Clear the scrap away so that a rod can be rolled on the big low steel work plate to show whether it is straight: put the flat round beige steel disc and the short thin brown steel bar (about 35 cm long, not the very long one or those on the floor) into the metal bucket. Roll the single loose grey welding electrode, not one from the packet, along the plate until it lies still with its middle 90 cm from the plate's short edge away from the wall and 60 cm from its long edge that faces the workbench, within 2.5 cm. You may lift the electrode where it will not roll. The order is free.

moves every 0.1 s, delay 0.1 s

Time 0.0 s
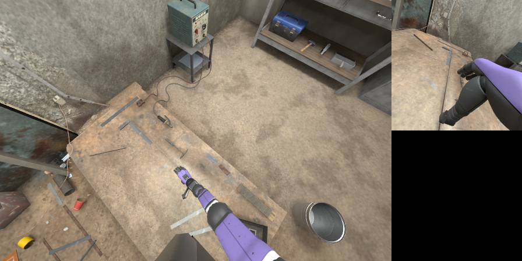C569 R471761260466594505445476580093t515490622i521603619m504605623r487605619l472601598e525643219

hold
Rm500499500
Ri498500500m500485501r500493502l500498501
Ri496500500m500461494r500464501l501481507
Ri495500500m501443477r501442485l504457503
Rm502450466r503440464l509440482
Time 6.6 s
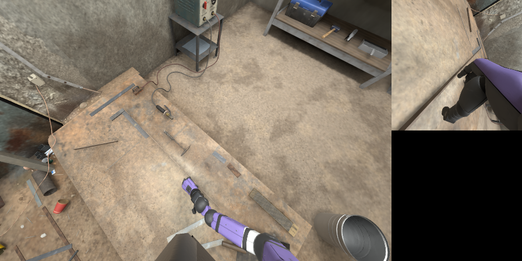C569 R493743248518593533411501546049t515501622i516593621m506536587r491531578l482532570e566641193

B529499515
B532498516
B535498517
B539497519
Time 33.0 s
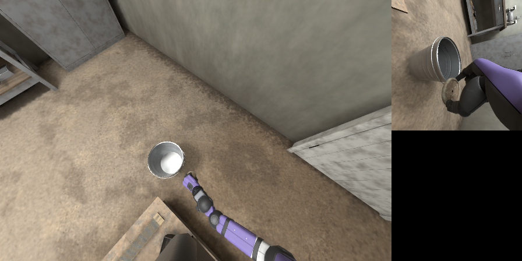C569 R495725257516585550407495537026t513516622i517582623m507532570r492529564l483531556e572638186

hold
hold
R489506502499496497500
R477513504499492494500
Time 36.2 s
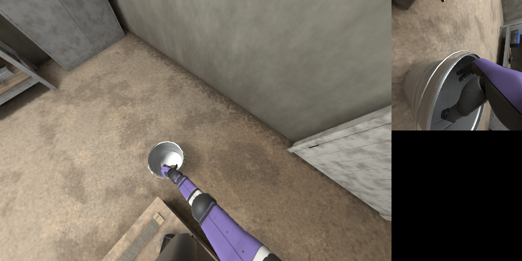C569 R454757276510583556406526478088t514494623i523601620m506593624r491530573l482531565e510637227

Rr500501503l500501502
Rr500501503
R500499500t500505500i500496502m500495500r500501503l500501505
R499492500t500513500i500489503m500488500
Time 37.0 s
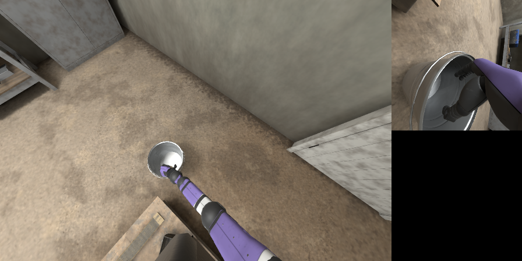C569 R454750275510583555406526478071t515504622i524590623m506590623r491531578l482532570e519642220

R505467481499501503500t500509500i500487500m500488500
R507469470498501505500t500506500i500489500m500488500
R505472461497500506500t500505500i500491500m500490500
R504479453496500508500t500506500m500495500
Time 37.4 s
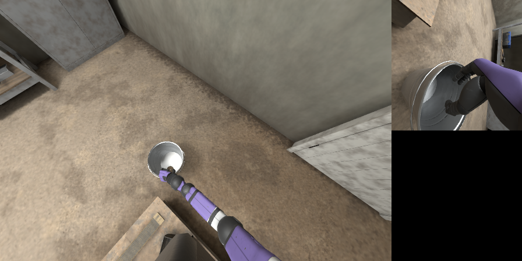C569 R456737265505585553404519478045t515515622i524574623m506575623r491531578l482532570e535645206

R503486449495500509500t500507500m500497500
R505488448493499509500t500504500m500499500
R507487451493499509500t501505499i500495499m500495499r500500498l500500499
R508488460494500507500t500503500i500499500m500499500r500500499l500500501
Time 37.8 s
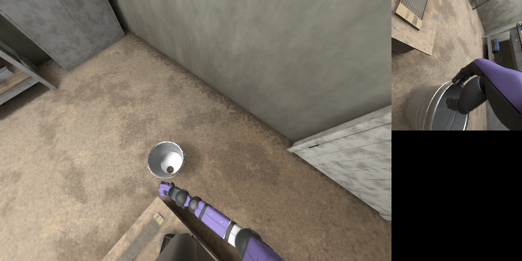C569 R457730243494589546403505477034t515522622i524570623m506571623r491531578l482532570e550644197

R507491469494499505500t500507498i500497499m500497499l501500500
R503494483496499504500t500502500i500502500m500502500l500500501
R501498495499500502500
Rt500498501l500500501
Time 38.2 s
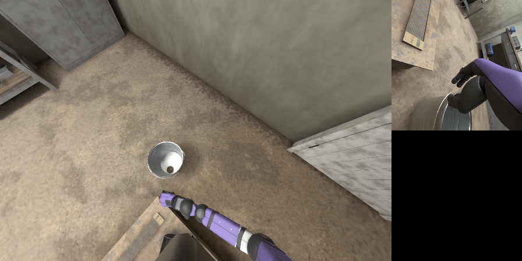C569 R460726231487591540403497476027t515526621i524568623m506569622r491532578l482532570e560642193

hold
hold
B500503497
B500508492
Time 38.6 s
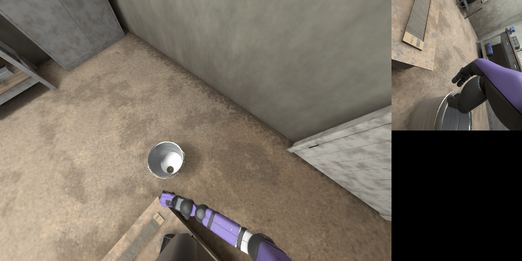C569 R460726231487591540403497476030t515525622i524570623m506570622r491532578l481532571e560642194

B500514486
B500520480
B499526474
B498532468
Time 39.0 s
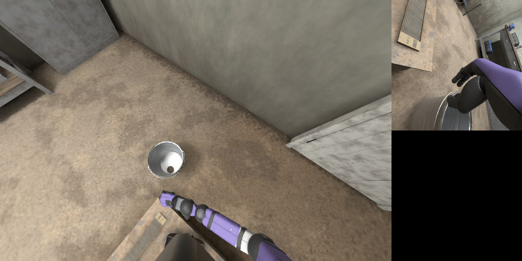C569 R460726232487591540403497476030t515525622i524570623m506570622r491532578l481532571e561642195

B497538463
B496543459
B494548455
B491552450
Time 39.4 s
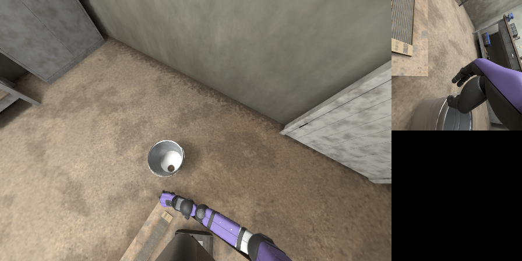C569 R460726231487591540403497476030t515525622i524570623m506570622r491532578l481532571e562642196

B489557446
B486560444
B482563441
R500500499 B479565439
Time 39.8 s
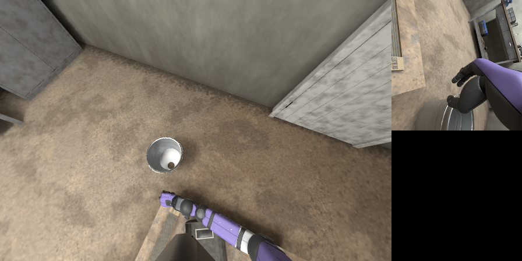C569 R459726231487591540403497476030t515525622i524570623m506570622r491532578l481532571e562642197

B475566437
B471566436
B467565435
B464564436
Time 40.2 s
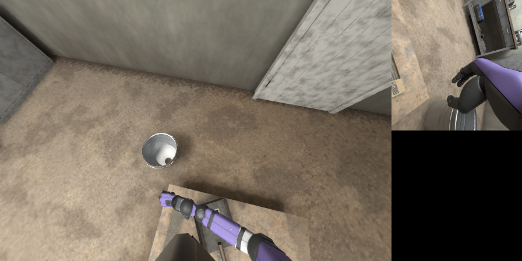C569 R459726231487591540403497476030t515525622i524570623m506570622r491532578l481532571e561642198

B462561436
B460558437
B459554439
B458549442
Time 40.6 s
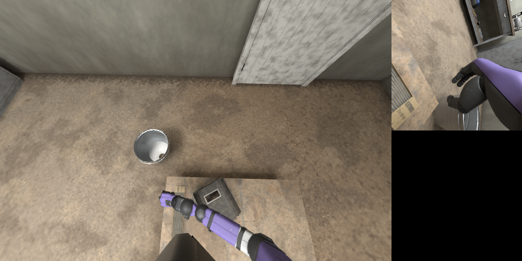C569 R459726231487591540403497476030t515525622i524570623m506570622r491532578l481532571e561642198

B459544444
B460540447
B462535451
B464530456
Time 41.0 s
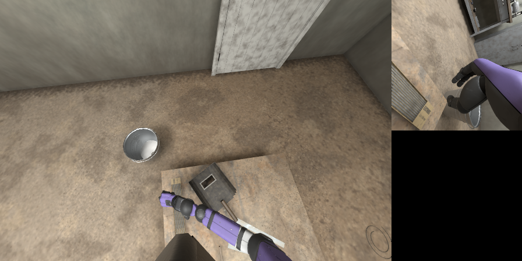C569 R459726231487591540403497476030t515525622i524570623m506570622r491532578l481532571e560642197

B467525460
B471521465
B475517470
B479513475
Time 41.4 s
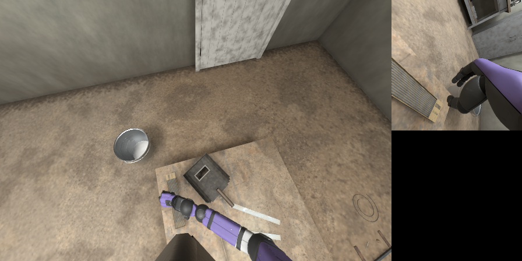C569 R460726231487591540403497476030t515525622i524570623m506570622r491532578l481532571e560642195

B484510481
B489507487
B494503493
B497501496
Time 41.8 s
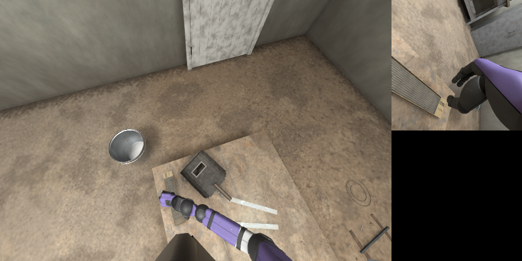C569 R459726231487591540403497476030t515525622i524570623m506570622r491532578l481532571e560642194

B496503495
B491506490
B485508483
B479511476
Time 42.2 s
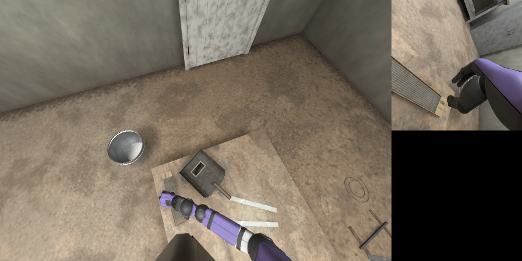C569 R459726232487591540403497476030t515525622i524570623m506570622r491532578l481532571e560642194

B473514471
B468515465
B463517460
B458519455
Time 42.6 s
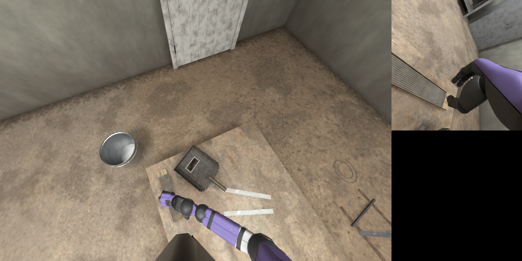C569 R459726231487591540403497476030t515525622i524570623m506570622r491532578l481532571e560642196

B452519451
B446518448
B442518444
B438517441
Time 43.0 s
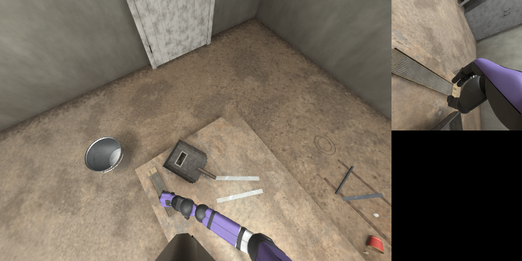C569 R459726232487591540403497476030t515525622i524570623m506570622r491532578l481532571e559642197

B434515438
B431512437
B429508436
B427505435
